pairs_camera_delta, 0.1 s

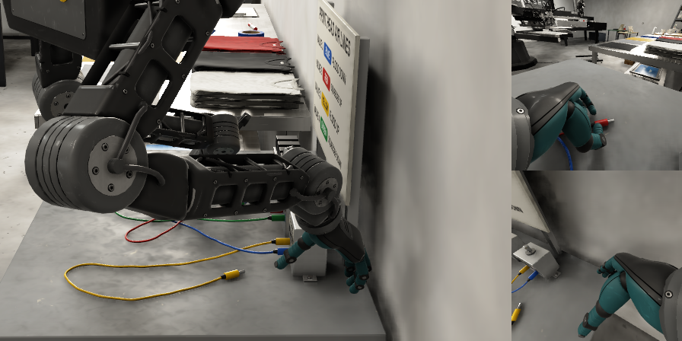R 95 151 1316, -36 66 66, 93 19 32, 96, tips 15 -12 123, 21 106 124, 4 106 125, -13 107 122. L -92 20 1967, 30 63 72, 84 19 -51, 10, tips 17 -29 107, 17 -65 108, 6 -43 74, -10 -40 66. Base. Camera 666, 2 -95 -32

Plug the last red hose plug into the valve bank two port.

R: position x=+0 y=+0 z=+0 | L: position x=+3 y=+9 z=+12 rotation rx=+0.0 ry=+0.9 rz=+0.3 thumb thumb_x=+0 thumb_y=+0 thumb_z=-1 index index_x=+0 index_y=+0 index_z=+0 middle middle_x=-1 middle_y=+0 middle_z=-1 ring ring_x=+0 ring_y=+0 ring_z=+0 | base forward=+0 left=+0 turn_left=+0.0
